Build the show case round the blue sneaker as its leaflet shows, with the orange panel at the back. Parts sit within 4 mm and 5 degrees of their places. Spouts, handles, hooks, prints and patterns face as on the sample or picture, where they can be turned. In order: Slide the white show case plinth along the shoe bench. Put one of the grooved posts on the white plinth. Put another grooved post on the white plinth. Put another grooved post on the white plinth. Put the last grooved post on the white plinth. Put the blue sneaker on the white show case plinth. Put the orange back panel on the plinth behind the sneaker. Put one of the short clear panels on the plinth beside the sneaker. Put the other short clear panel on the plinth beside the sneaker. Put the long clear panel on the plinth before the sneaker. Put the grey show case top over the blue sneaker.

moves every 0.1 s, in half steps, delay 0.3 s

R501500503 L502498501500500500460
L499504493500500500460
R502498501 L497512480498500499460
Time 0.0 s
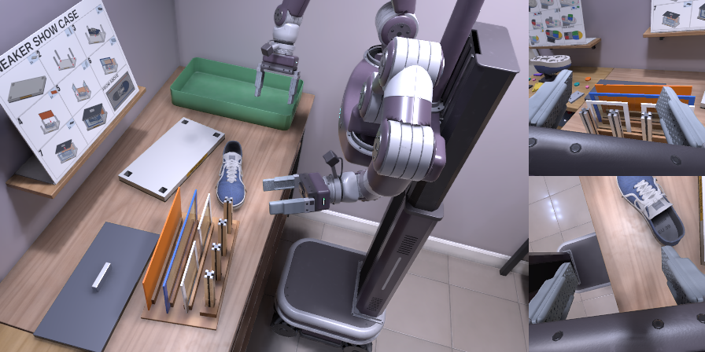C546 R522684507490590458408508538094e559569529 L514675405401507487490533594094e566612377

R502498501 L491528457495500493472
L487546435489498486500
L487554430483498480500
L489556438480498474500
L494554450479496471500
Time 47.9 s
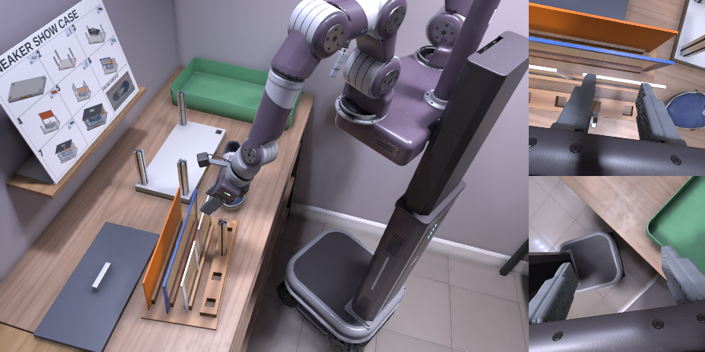C546 R562684552471590468440508579094e606570553 L481703418451587509516499599046e532589430

hold
hold
L502514501
L503534499
L503552499
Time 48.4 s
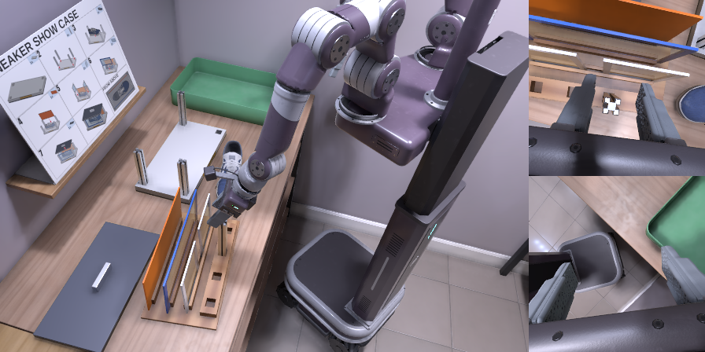C546 R562684552471590469440508579094e606570553 L484706414452587508515499599046e533591427

L503558499
L502552501
L502538501
L504520502
hold
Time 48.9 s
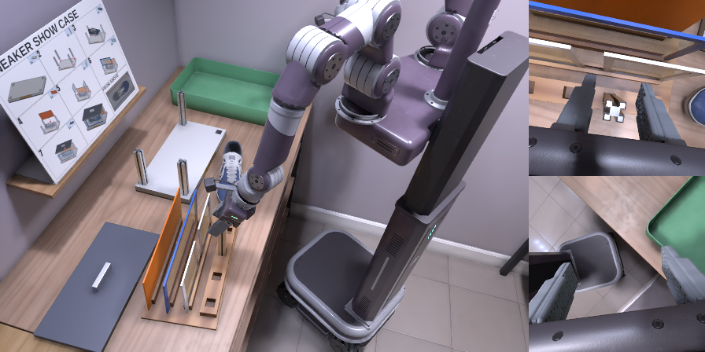C546 R562684552471590469440508579094e606570553 L484716413452587508515499599046e531601425

hold
L502498501500500500460
L502500501500500500460
L502500501500500500475
hold
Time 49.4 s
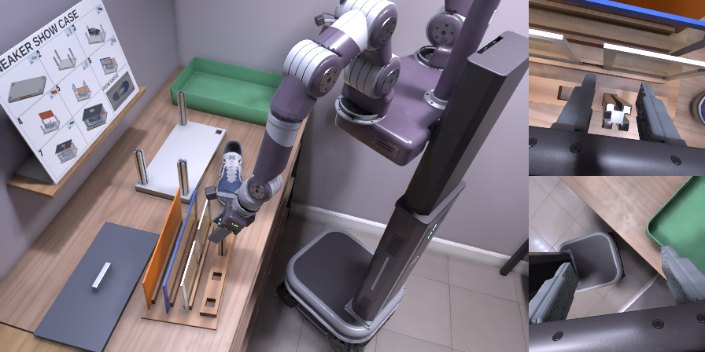C546 R562684552471590469440508579094e606570553 L485722414452587508515499599046e531606425

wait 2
L502482501
L503464504
L502442514498506499500
L502430530500512500500
L502432557500524500500
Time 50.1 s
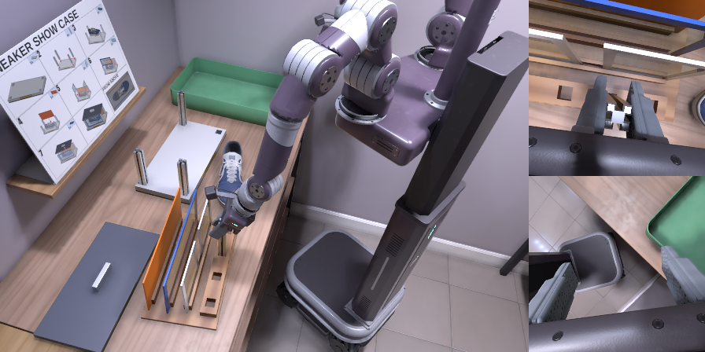C546 R562684552471590469440508579094e606570553 L485721414452587508515499599024e531605425

L502442580500534500500
L502456591502536501500
L501462598502538501500
L501470599503538499500
L500474604503538499500
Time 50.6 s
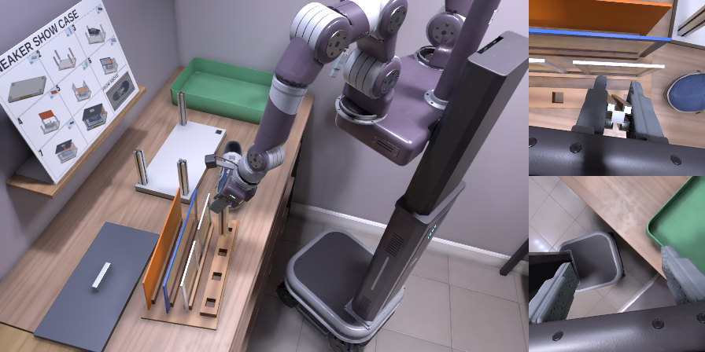C546 R562684552471590469440508579094e606570553 L485705425454588514530500595024e533589432

L500480604502538501500
L500482608502540501500
L499486612502538501500
L499490612502538501500
L499492612502538501500
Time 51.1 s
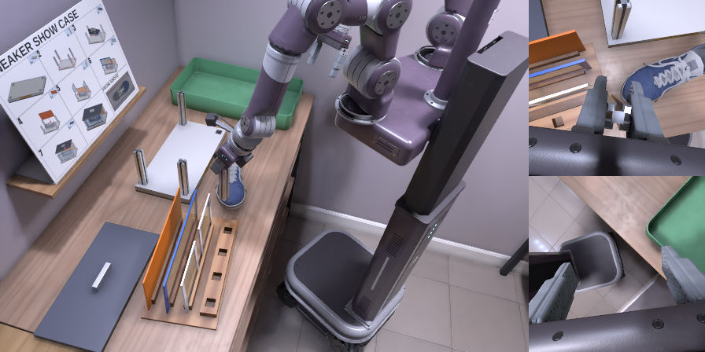C546 R562684552471590469440508579094e605570552 L485697451462588530561499579024e531582444

L499492612503538499500
L497494611503538499500
L497496611502538501500
L497498611502538501500
L497502606502538501500
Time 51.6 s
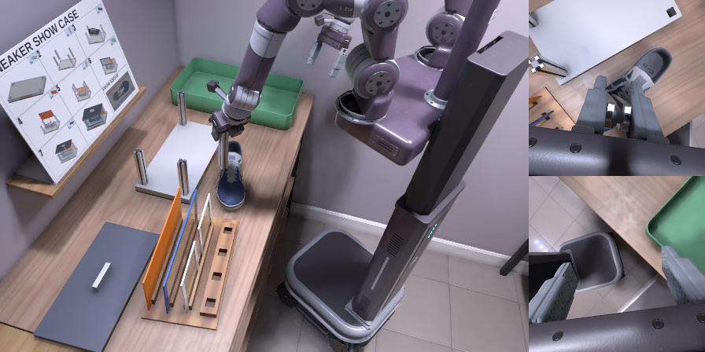C546 R562684553471590469440508579094e606570552 L484695481475588541584499554024e526581459

L498506605502538501500
L497510602502538501500
L496516599502538501500
L495522597502536501500
L495530592502536501500
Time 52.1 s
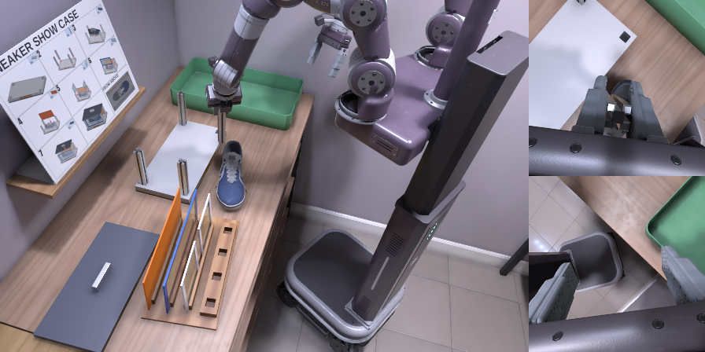C546 R562684553471590469440508579094e606570552 L483696510491587548598499521024e519584474

L497536589500538500500
L498540578500534500500
L498544564502528501500
L498542539502516501500
L501536516502508501500
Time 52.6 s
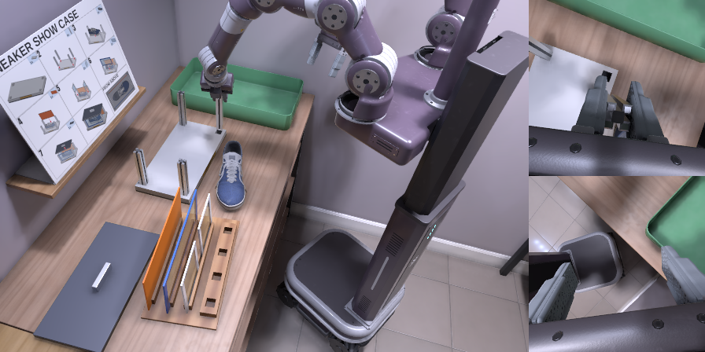C546 R562684553471590469440508579094e606570552 L481704535509587548599498486024e512596490

L503520504
hold
hold
hold
hold
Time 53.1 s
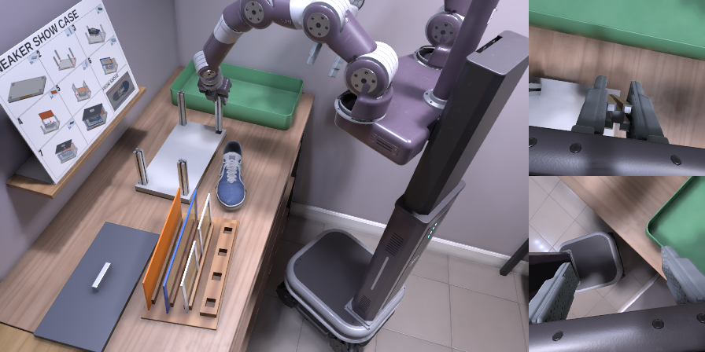C546 R562684553471590469440508579094e606569552 L481714544516587547596498472024e509608497

hold
hold
L504496497
hold
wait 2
L501506498
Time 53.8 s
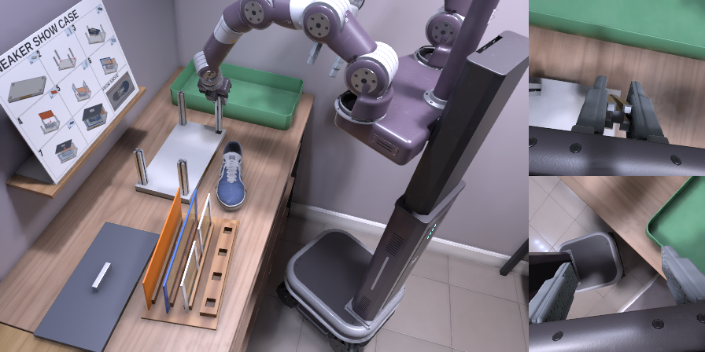C546 R562684553471590469440508579094e606570552 L481714544515587547596498472024e509608497

L499514497499500502500
L501518498
L503518499
L503522499
L504528502
L504530502
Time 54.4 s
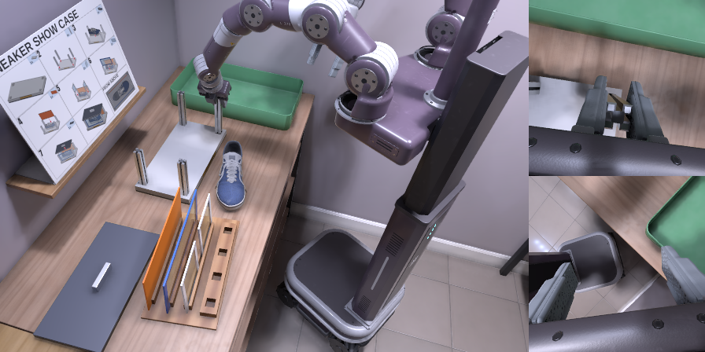C546 R562684553471590469440508579094e606570552 L480717544515587546596498472024e508611497

L504526502
L504522502502498501500
hold
hold
L504518502
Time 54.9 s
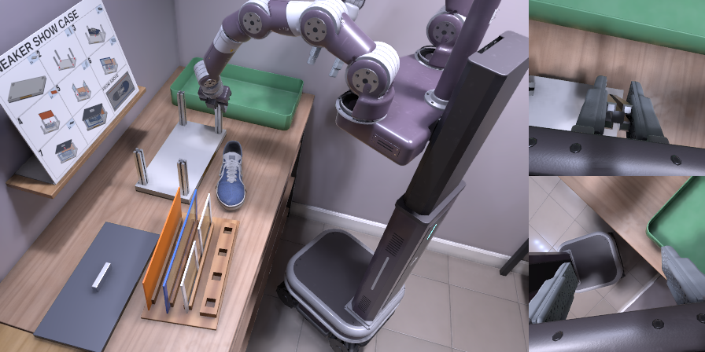C546 R562684552470590469440508579094e605570552 L481722544515587546596498472024e507615497

L504512502
L504506502
L506502501502500501522
L506500501
hold
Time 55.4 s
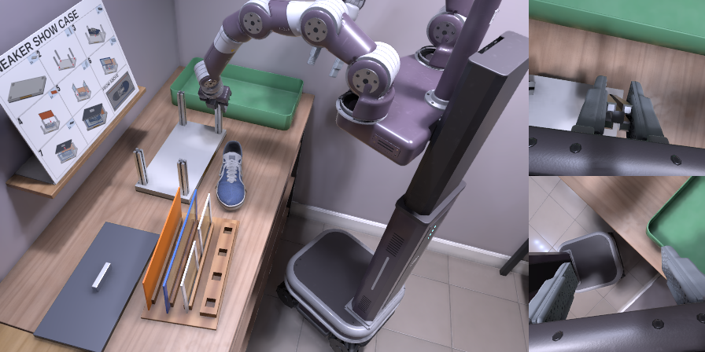C546 R562684553470590469440508579094e605570553 L481722544515587547596498473024e507615497

hold
L503494499500500500500
L503482499
L503464499
L503440499
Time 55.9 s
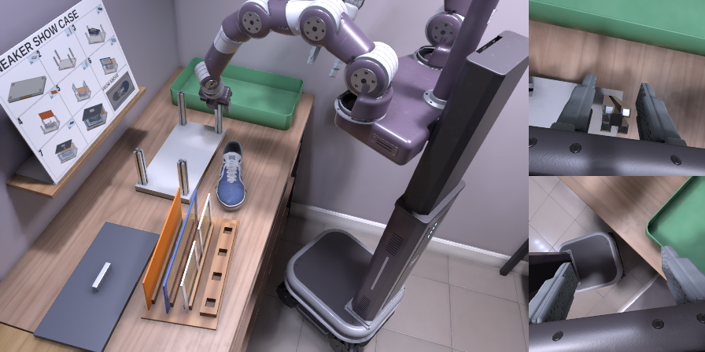C546 R562684553471590468440508579094e606569552 L481722544514587547596499473046e508615497

L504424497500500500540
L506424489500498500540
L508438475498496499539
L514468451498492499500
L517496428497488501500
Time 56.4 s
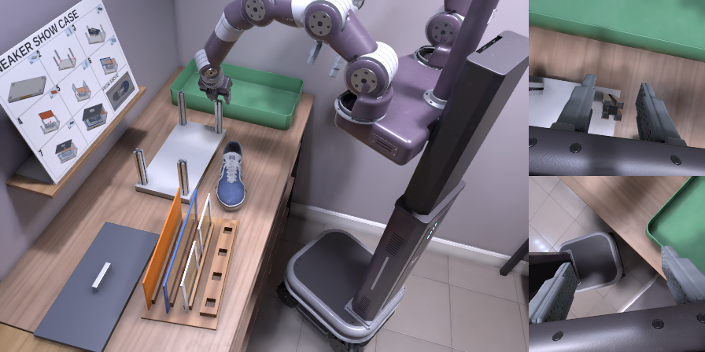C546 R562684553471590468440508579094e606569552 L481710544514587547596499473056e510604496

L519520411497488501500
L521534403497488501500
L523542404496490500500
L522546405496490498500
L522548405498490499500
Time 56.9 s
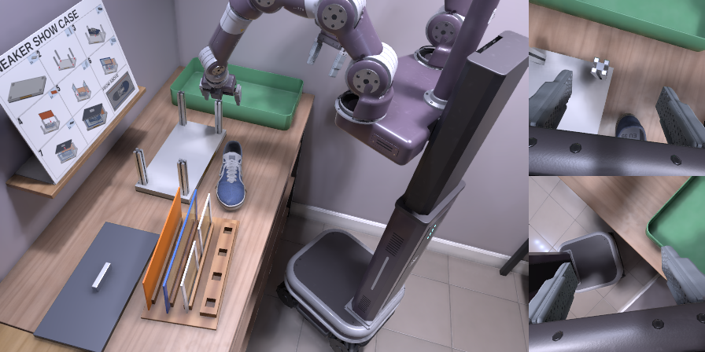C546 R562684553471590468440508579094e606570552 L484704529510588547598499481094e512594487

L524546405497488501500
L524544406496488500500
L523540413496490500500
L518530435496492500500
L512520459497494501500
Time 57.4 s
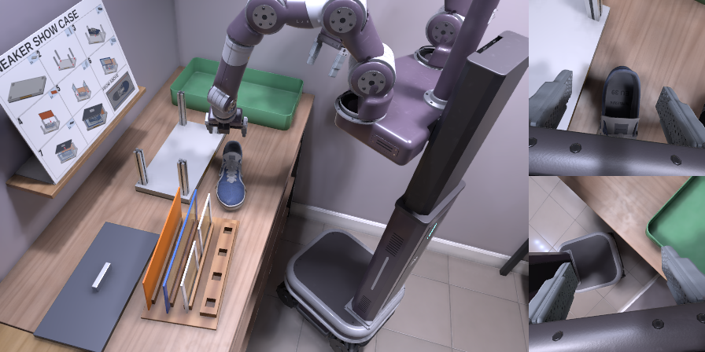C546 R562684553471590468440508579094e606570552 L489717504505588547600499491094e511600472

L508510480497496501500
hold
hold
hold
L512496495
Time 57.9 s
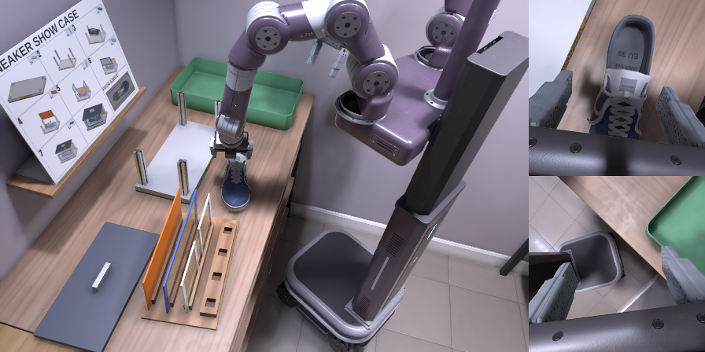C546 R562684552471590469440508579094e606570553 L493724489502589545600499498094e511605462

L523494490500502500500
L540494487500504500500
L553496485500504500500
L546500490
L533502497500502500500
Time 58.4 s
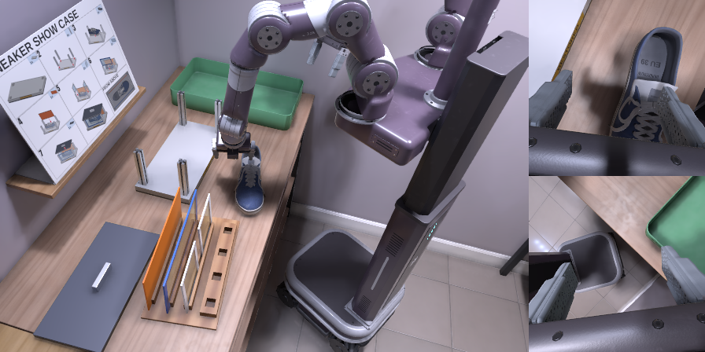C546 R562684553471590469440508579094e606570552 L495724487502589545600499498094e512604461

L518500500
hold
hold
hold
L510496494
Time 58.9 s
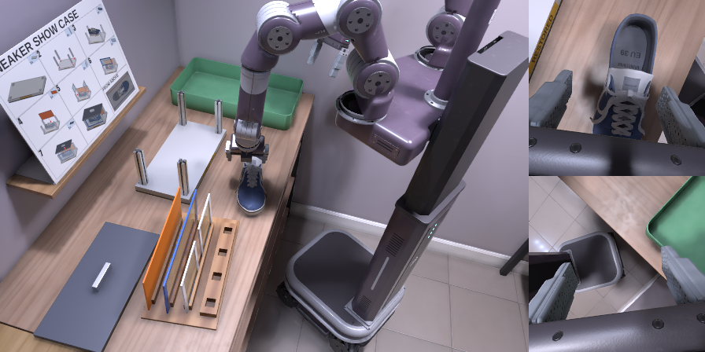C546 R562684553471590469440508579094e606570553 L505724485503589545600499496094e516603459

L516492490
L522496493
L526504498
L518504500
hold
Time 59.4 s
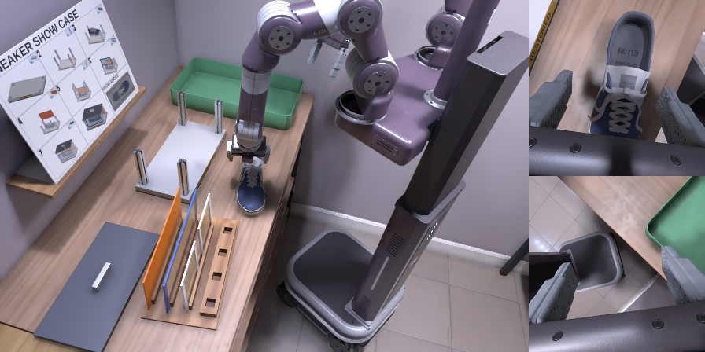C546 R562684553471590469440508579094e606570553 L506723484503589545600499496094e517603459

hold
hold
L502512501
L502530501
L503546499
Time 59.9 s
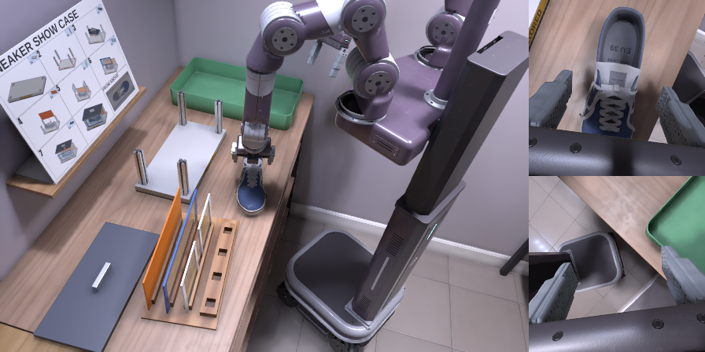C546 R562684553471590469440508579094e606570553 L509724484503589545600499496094e518603458

L503556499
L502562501
L500560500
L501550498
L501536498
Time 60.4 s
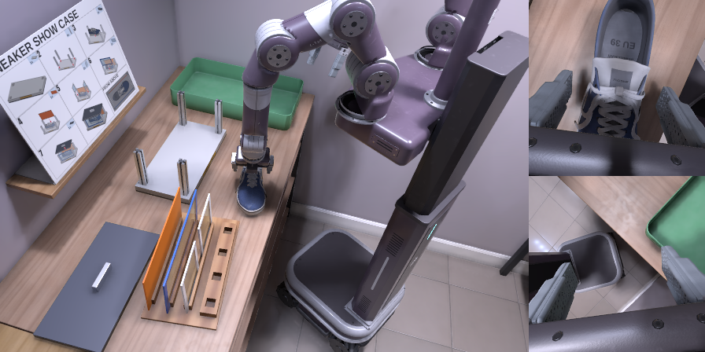C546 R562684553471590469440508579094e606570553 L509735484503589545600498496094e516613458

L503518499
hold
hold
L503496499500500500460
L503498499500500500460
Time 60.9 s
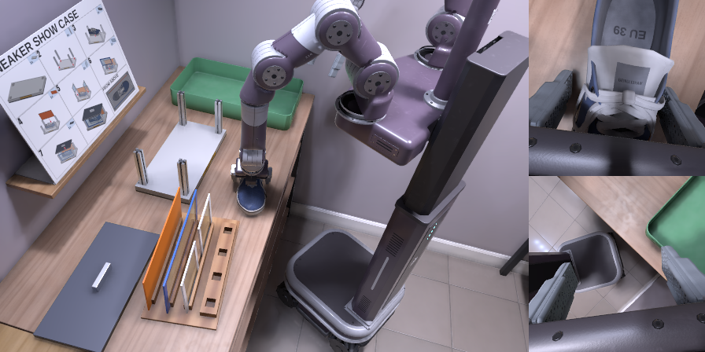C546 R562684553471590469440508579094e606570553 L509746484503589545600499496094e515625458

L502498501500500500468
hold
hold
hold
L503498499502500501492
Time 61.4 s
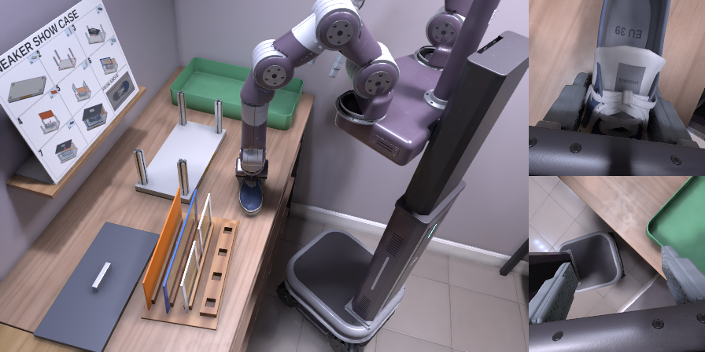C546 R562684552471590469440508579094e606570553 L509746484503589545600498496058e515625458

hold
hold
L501484498499498502500
L500470496499494502500
L498462490500482500500
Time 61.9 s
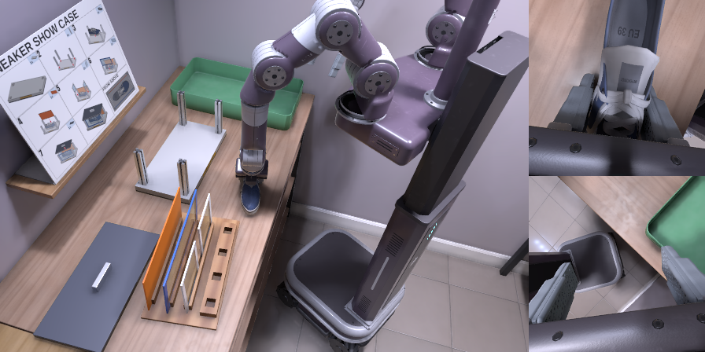C546 R562684553471590469440508579094e606570553 L509746484503589545600499496050e515625458

L495462484500472500500
L492462480500466500500
L490464479498464499500
L490464477498462499500
L491464478498462499500
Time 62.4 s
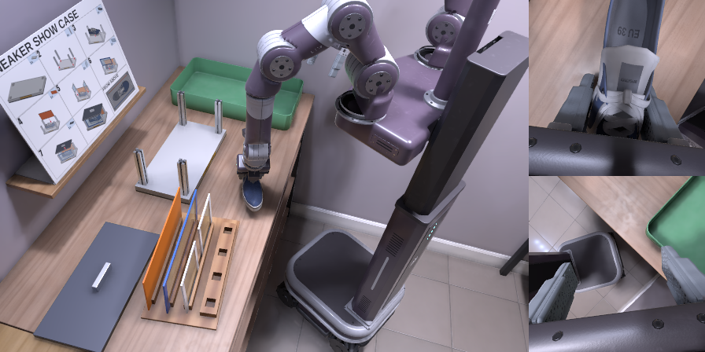C546 R562684553471590469440508579094e606570553 L508738482495589544599499512050e518618456

L491464478498464499500
L490464475498464499500
Re501500498 L490464475496464498500e513466497
Re502500496 L490466477496464498500e504464500
L490466477496464498500
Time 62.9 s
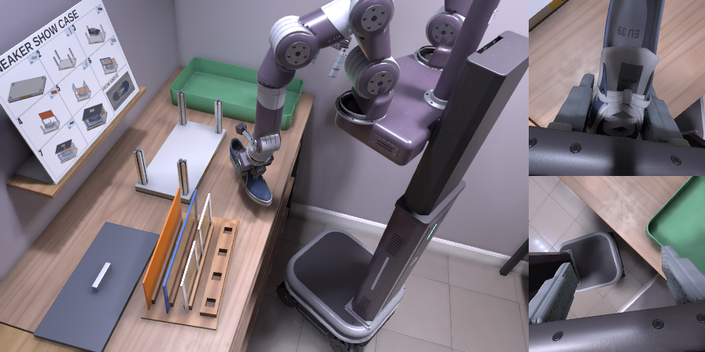C546 R562684553471590469440508579094e605570553 L504729475481590539589499546050e524608454

L489466474498464499500
L489464474498464499500
L489466474497464496500
L489466474497464496500
L487466473498464499500
